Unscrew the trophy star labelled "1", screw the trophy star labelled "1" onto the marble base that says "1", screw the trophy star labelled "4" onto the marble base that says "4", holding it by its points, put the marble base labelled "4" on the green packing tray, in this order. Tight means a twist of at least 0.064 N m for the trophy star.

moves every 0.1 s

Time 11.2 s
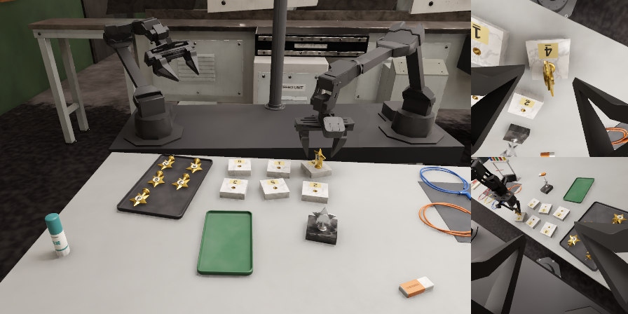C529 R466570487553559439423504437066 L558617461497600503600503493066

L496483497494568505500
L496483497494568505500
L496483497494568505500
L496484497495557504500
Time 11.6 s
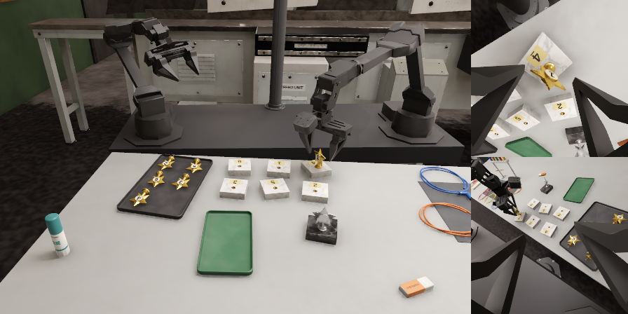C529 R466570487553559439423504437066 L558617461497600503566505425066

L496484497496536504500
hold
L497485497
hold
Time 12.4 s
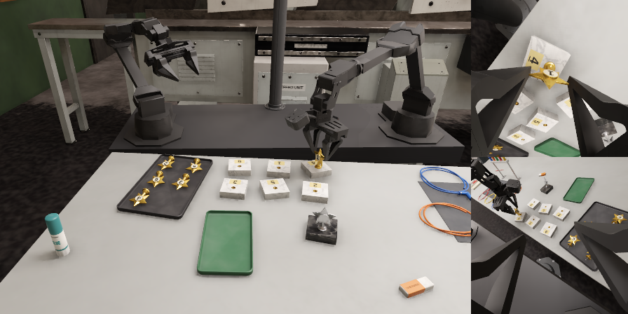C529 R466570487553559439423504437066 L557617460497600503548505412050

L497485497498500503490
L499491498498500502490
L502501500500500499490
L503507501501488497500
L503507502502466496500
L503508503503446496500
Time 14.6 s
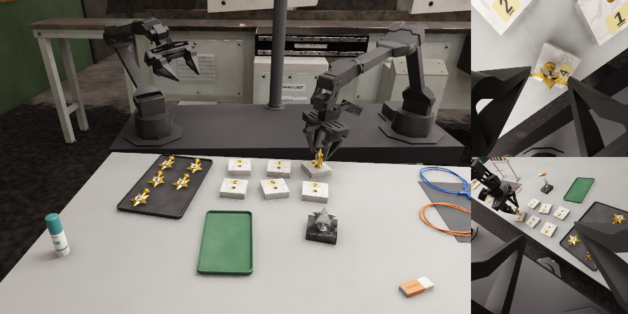C529 R466570487553559439423504437066 L558617460497600503453496588050

L496485497
hold
hold
L498485498497511503500
L498485498496533504500
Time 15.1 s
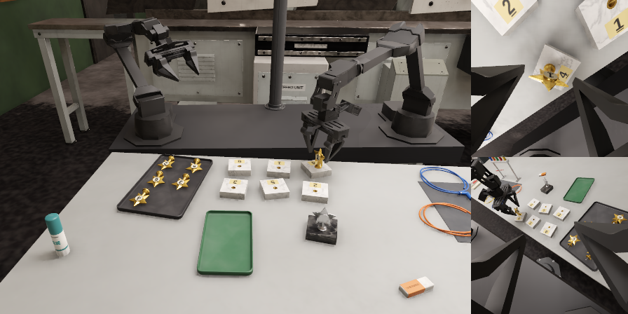C529 R466570487553559439423504437066 L557617460496600503453496588066

L498485498495554504500
L498485498494565504500
L498485498494568504500
L498485498494569504500
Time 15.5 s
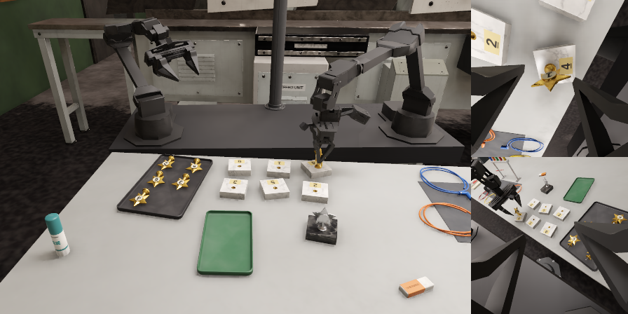C529 R466570487553559439423504437066 L557617460496600503517498598066

L497485498494569504500
L497485498494569504500
L497485499494568504500
L497485499494568504500
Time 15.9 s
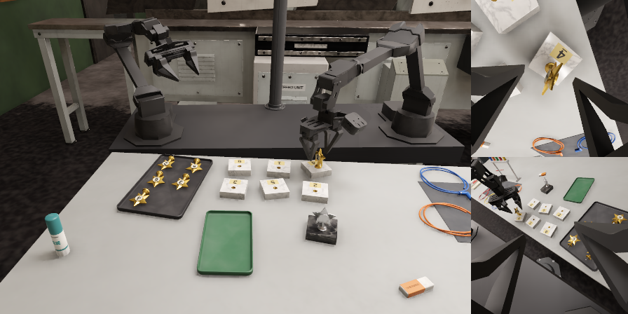C529 R466570487553559439423504437066 L557617460496600503576501565066

L497485499494568504500
L497485499494569504500
L497485499494569504500
L497485499494569504500
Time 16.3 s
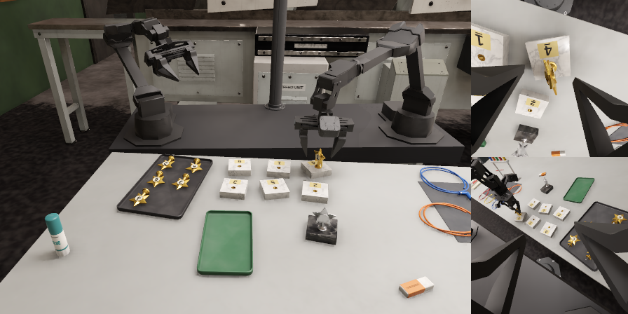C529 R466570487553559439423504437066 L557617460496600503600504492066

L497484499494569504500
L498484499494569504500
L498484498495557503500
L498484498496536503500
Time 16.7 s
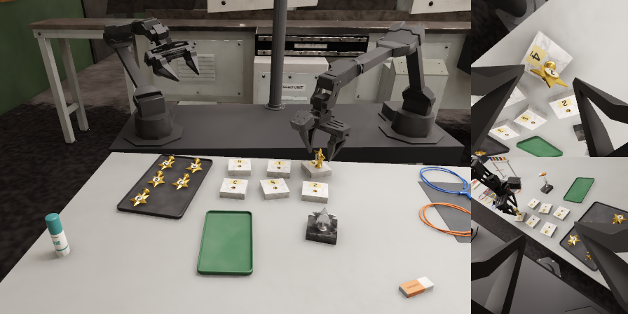C529 R466570487553559439423504437066 L557617460496600503558505419066

hold
L497484498
hold
hold
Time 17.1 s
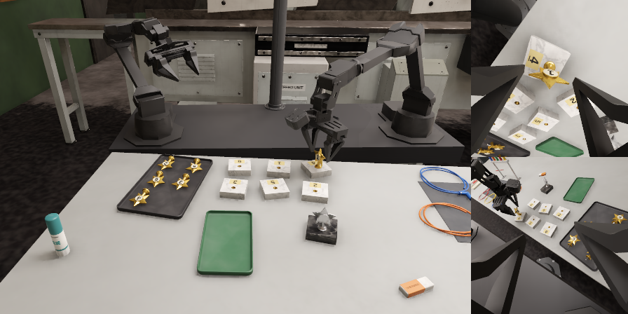C529 R466570487553559439423504437066 L557617460496600503546504411066

L497484498497500503460
L497484498497500503460
L497484498497500503460
L497484498498500503490
L499490499499500502490
L502500500500500499490
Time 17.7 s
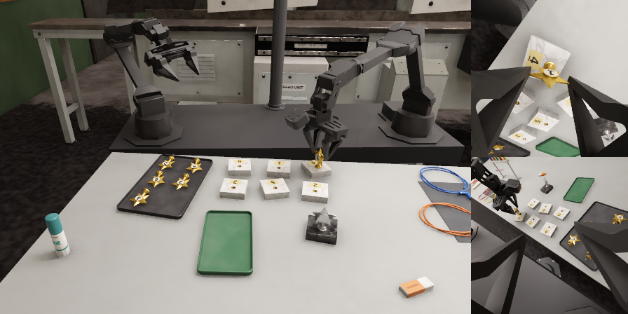C529 R466570487553559439423504437066 L557617460496600503546504411050

L503505500502488498500
L503506501502466497500
L503507501503446496500
L503507501503434496500
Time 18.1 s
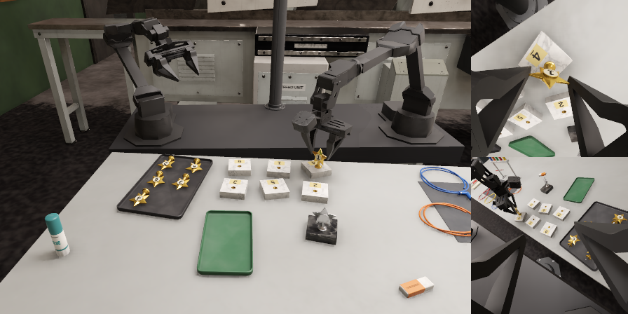C529 R466570487553559439423504437066 L557617460496600503570504429050

L503507502503432496500
L503507502504431496500
L503507502504432496500
L502508503504431496500
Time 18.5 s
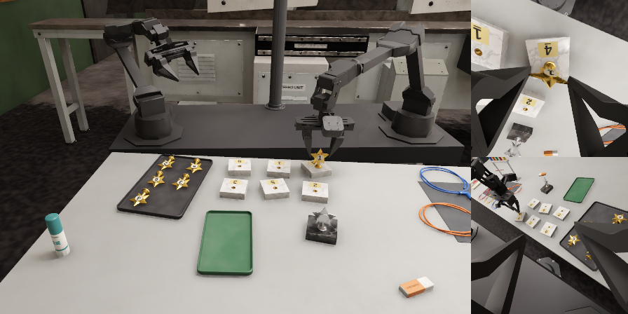C529 R466570487553559439423504437066 L558617460497600503600503509050

L502508503503431496500
L502508503503431496500
L502508503503431496500
L502508503503432496500
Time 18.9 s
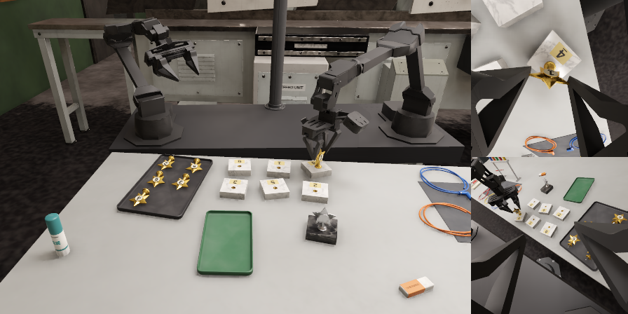C529 R466570487553559439423504437066 L558617460497600503563500577050

L501508503503432497500
L501508502503432497500
L501508502503431497500
L501508502503431497500
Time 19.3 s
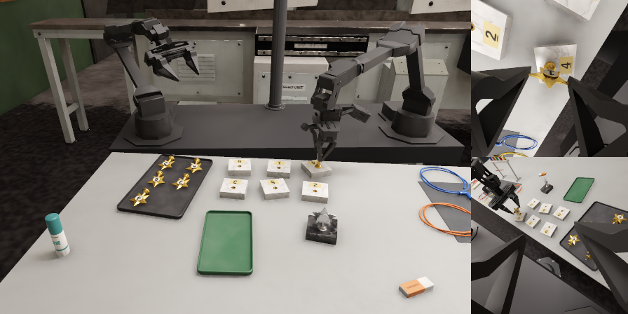C529 R466570487553559439423504437066 L558617460497600503500497600050

L499502500502443499500
L497491497500464502500
L496486496498483504516
L496485495
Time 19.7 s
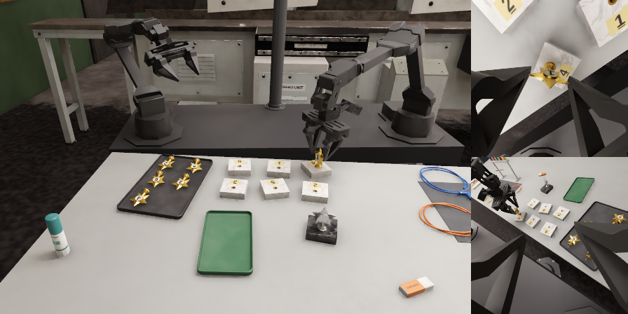C529 R466571487553559439423504437066 L558617460496600503452496587064

hold
hold
L497485497497512503500
L496485497496534504500
L496485498495554504500
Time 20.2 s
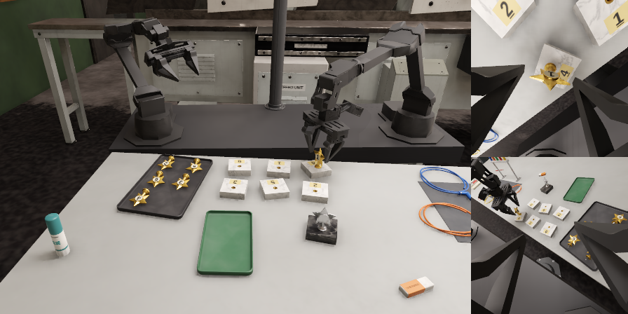C529 R466570487553559439423504437066 L558617460496600503463496593066

L496485498494564504500
L496485498494567504500
L496485498494568504500
L496484498494569504500
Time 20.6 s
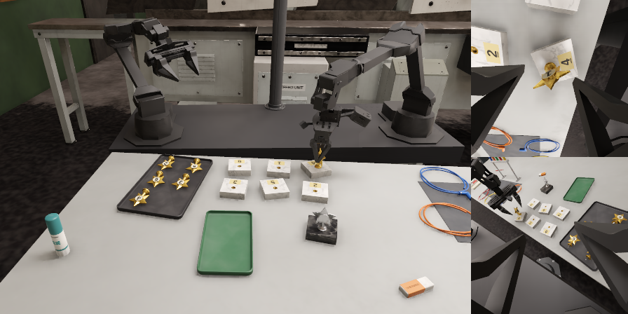C529 R466571487553559439423504437066 L557617460496600503535499594066

L496484498494569504500
L496485498494569504500
L496485498494568504500
L496485499494568504500
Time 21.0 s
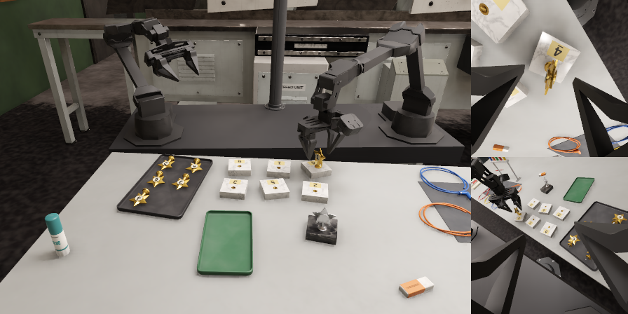C529 R466571487553559439423504437066 L557616460496600503591503540066

L496485499494568504500
L497485499494568504500
L497485499494568504500
L497485499494568504500
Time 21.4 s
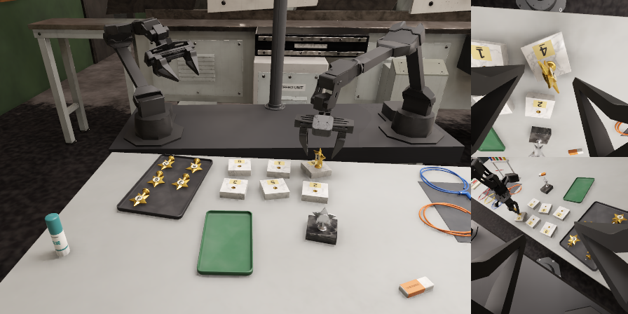C529 R466571487553559439423504437066 L557616460496600503593505464066

L497485499494568504500
L497485499495557504500
L497485499496536503500
hold
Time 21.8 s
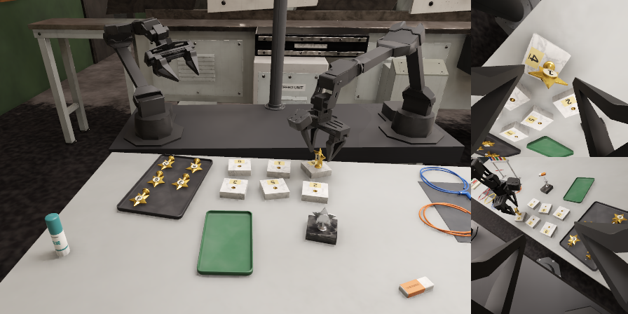C529 R466571487553559439423504437066 L557616460496600503551504414066

hold
hold
hold
L497485499497501503460
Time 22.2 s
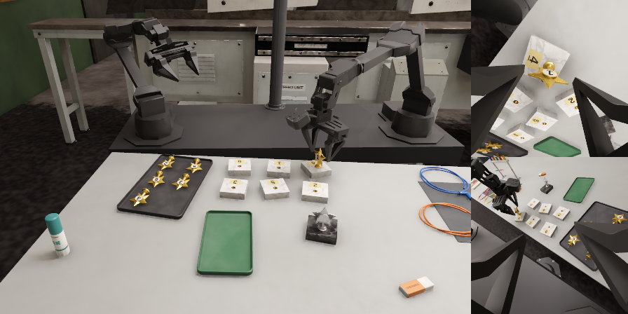C529 R466571487553559439423504437066 L557616460496600503548504412066

L497485499497501503460
L497485499498501503460
L498485499498501503490
L499492500499501501490
L502503502500500499490
L503508503502488497500
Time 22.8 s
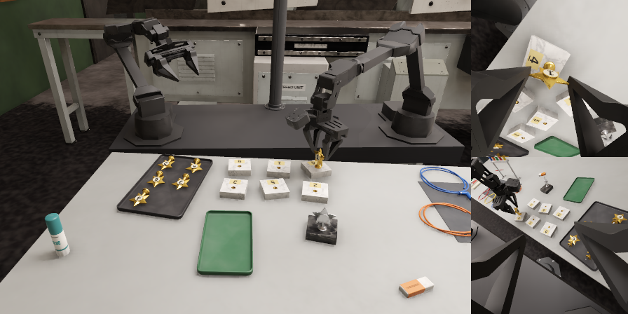C529 R466571487553559439423504437066 L557616460496600502547504412050

L503509503503466497500
L503508503503446496500
L503508503504435496500
L503508503504432496500
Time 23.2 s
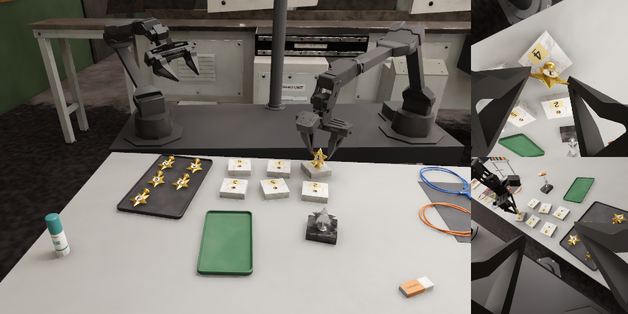C529 R466571487553559439423504437066 L557617460496600502578504437050

L503508503504432496500
L503508503504432496500
L502508503504432496500
L502508503504432496500
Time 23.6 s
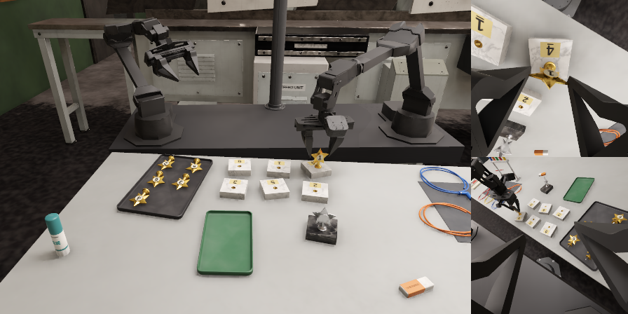C529 R466571487553559439423504437066 L557617460496600502598503520050

L502508503504432496500
L502508503504432496500
L502508502504431496500
L502508502504431496500
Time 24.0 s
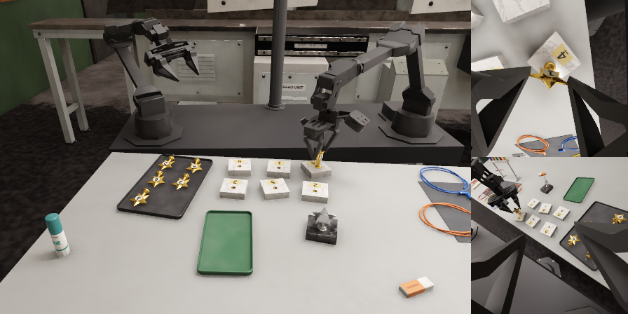C529 R466571487553559439423504437066 L558617460496600502556500583050

L502508502504431496500
L502508502504432496500
L502507502503432496500
L501501501502443498500
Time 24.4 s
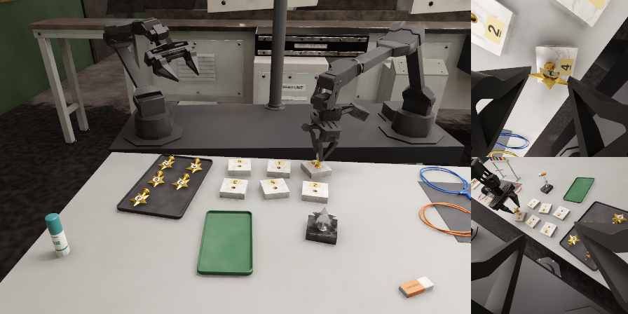C529 R466571487553559439423504437066 L558617460496600503481497598050

L499491499500464502500
L498486498499483504516
L498485498
hold
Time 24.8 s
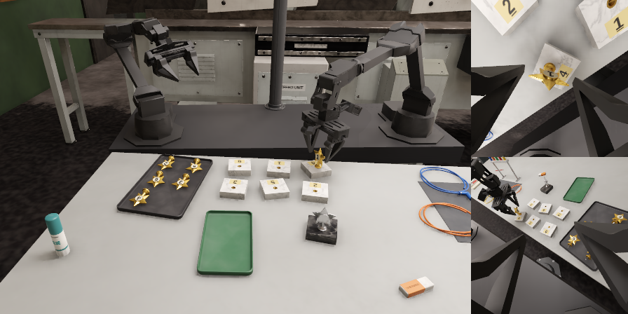C529 R466571487553559439423504437066 L557617460496600503452495587066

hold
L498484498497512503500
L498484498495534503500
L498484498494554504500
